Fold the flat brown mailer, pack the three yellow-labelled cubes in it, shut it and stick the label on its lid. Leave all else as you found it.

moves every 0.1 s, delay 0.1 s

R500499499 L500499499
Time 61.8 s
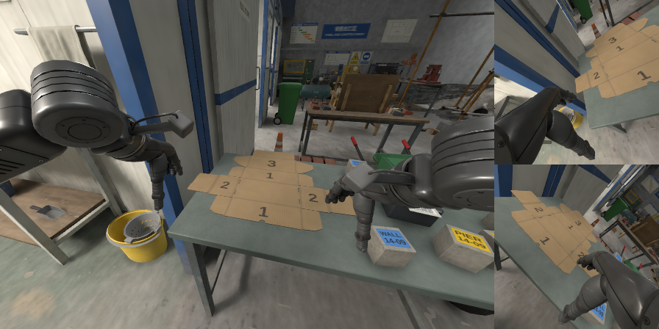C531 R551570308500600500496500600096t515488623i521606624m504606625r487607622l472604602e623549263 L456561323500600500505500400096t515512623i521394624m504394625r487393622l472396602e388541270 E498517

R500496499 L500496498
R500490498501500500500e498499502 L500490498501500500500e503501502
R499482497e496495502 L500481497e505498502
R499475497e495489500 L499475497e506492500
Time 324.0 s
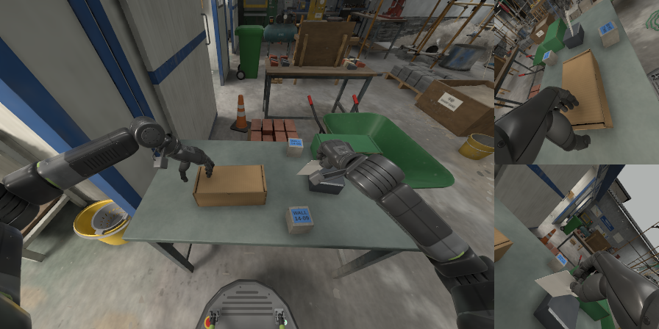C547 R556599346506591540481462590000t515542623i521553625m504554625r488549621l472552609e614602263 L455616341489599495409488460064t515493624i521414625m504414625r487413622l473411609e382570282 E500545

R467495508498481503500t500512496i499492497m500495498r500498499l500499500
R467497505500481503500
R467497504501481502500t500510496i499493497r500499500
R467498502502481502500t500511496i499492497
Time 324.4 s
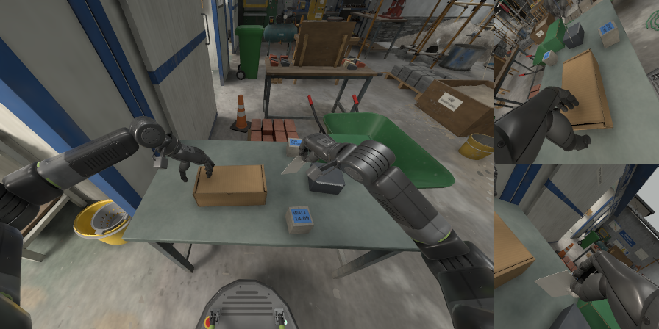C547 R544598348494592538462462584000t515543624i521554625m504553625r488547621l472551609e611601269 L455616341489599495409488460064t515493624i521414625m504414625r487413622l473411609e382570282 E500545

R467498501503481503500t500510496
R467500500504481503500t500511496
R467500500505481503500t500510496
R468500499505481504500t500508497i500493497m500496498r500501500
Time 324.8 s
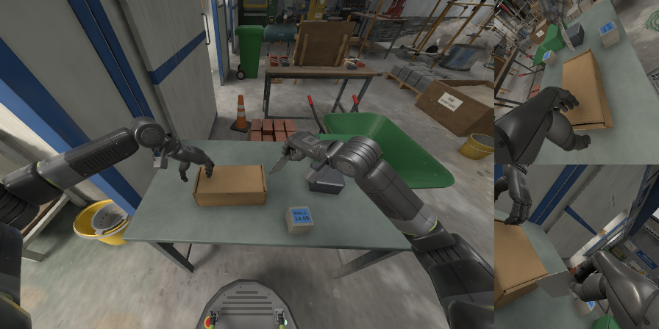C547 R531598349482590539443458570000t515543623i520554625m504553625r487547621l472551609e608602272 L455616341489599495409488460064t515493624i521414625m504414625r487413622l473411609e382570282 E500545

R469499499505481505500
R470500499505482505500
R471500499506483506500t500507498i500494498r500499500
R471501498507483507500
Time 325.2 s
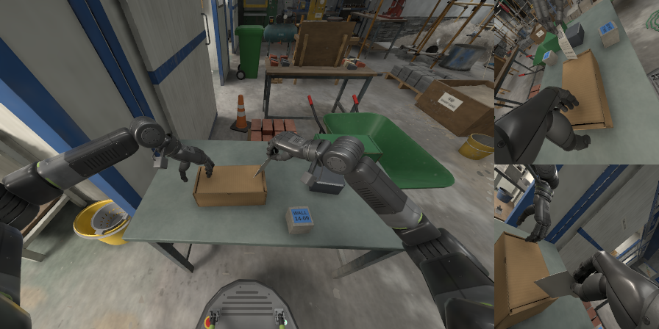C547 R516599349465585538429449548000t515542624i521553625m504553625r487548621l472551609e605603275 L455616341489599495409488460064t515493624i521414625m504414625r487413622l473411609e382570282 E500545

R472501498507483508500m501497499
R473501497507483509500t499508497r500501500
R474501498507484509500
R474501498507484509500m500496498
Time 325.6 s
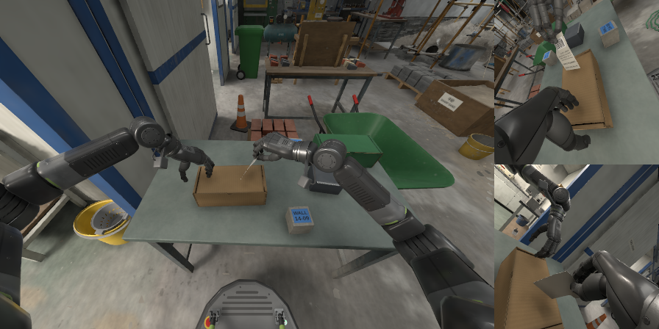C547 R504599349447577536427437527000t515542624i521553625m504553626r487548621l472551609e601605277 L455616341489599495409488460064t515493624i521414625m504414625r487413622l473411609e382570282 E500545

R474501498507484509500r500499500
R473502498507484509500
R474503498507484509500t500509496i500493497
R478508498506487508500t500508497i500494497m500497498r500501500
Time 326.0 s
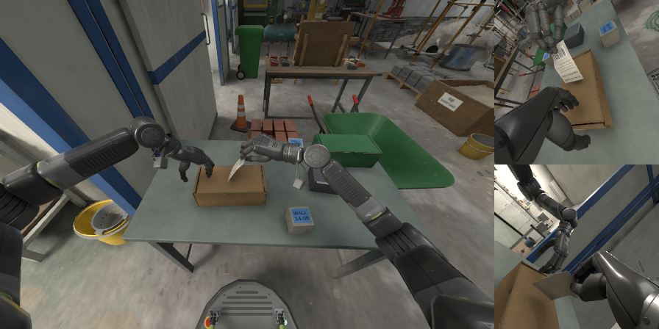C547 R495600348433568530431428508000t514542624i521553625m504553625r487547621l472551609e590610280 L455616341489599495409488460064t515493624i521414625m504414625r487413622l473411609e382570282 E500545

R485516498504491506500
R492524498503495503500i499495498
R498528499r500499500
R504528499t499507498
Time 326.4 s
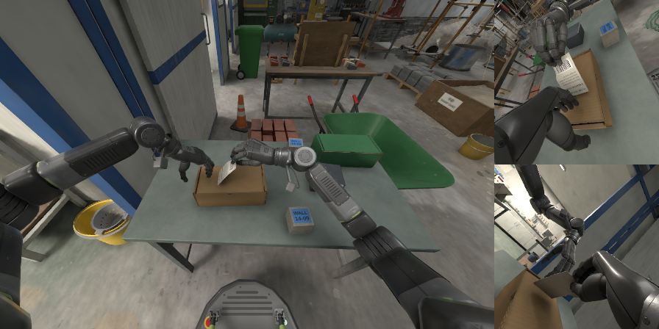C547 R489606348425561525436423496000t515542623i521554625m504553625r487548621l472551609e583616278 L455616341489599495409488460064t515493624i521414625m504414625r487413622l473411609e382570282 E500545

R507526499i500494498
R510522500
R511519500e503504494
R510514500
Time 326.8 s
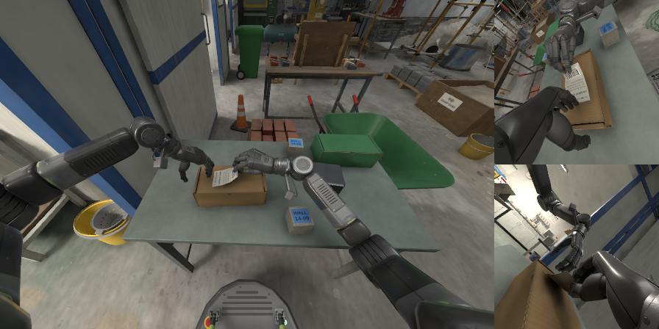C547 R491617348425561525436423496000t514542624i521553625m504553625r487547621l472551609e582619274 L455616341489599495409488460064t515493624i521414625m504414625r487413622l473411609e382570282 E500545

R506507499
R502501499
Rt500508497i499493498m501496499l500499500
hold
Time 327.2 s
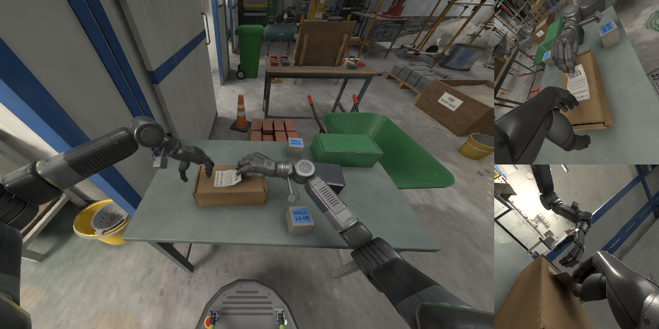C547 R493619348425561525436423496000t514542624i521553625m504553625r487547621l472551609e583619274 L455616341489599495409488460064t515493624i521414625m504414625r487413622l473411609e382570282 E500545

L502500499
L513503502500502500500
L524508504500503500500
L524511504500503500500
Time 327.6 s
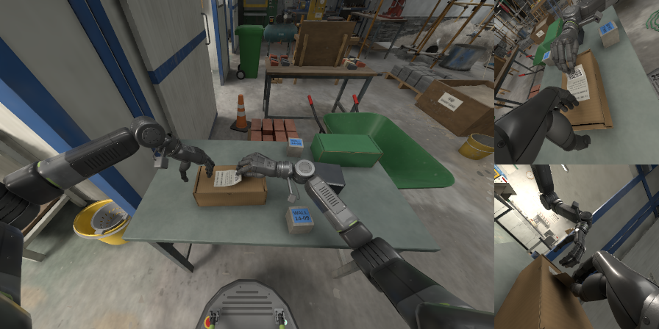C547 R493619348425561525436424496000t514541624i521553625m505553625r487547621l472550609e583619274 L459618342489599495408488462064t515493624i521414625m504414625r487413622l473411609e385571285 E500545

L515512502
L507513500
L504512499
L507508499
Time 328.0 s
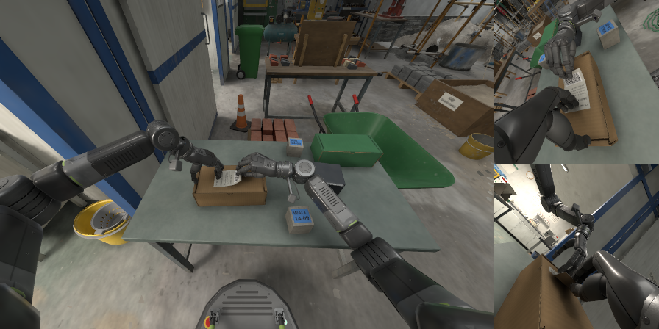C547 R493619348425561525436423496000t514541624i521552625m505553625r487547621l472550609e582619274 L463623343489599495408488463064t515493624i521415625m504414625r487413622l473411609e388574287 E500545

L511504499
L515504499m500498501
L516503499i501495500m500497501
L516503499i501494500m500496501
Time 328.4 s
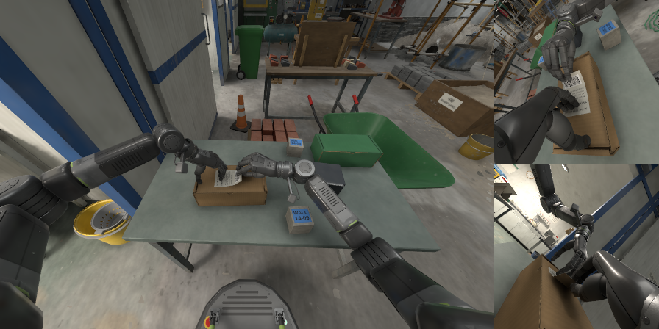C547 R493619348425561525436424496000t514541624i521552625m505553625r487547621l472550609e583619274 L467623344490599496408489463061t515493624i520418625m504416624r487413622l473411609e391575289 E500545

L515503499i501493500
L511503498i501492500m500495502
L506504498i501489500m500495501
Li501488500
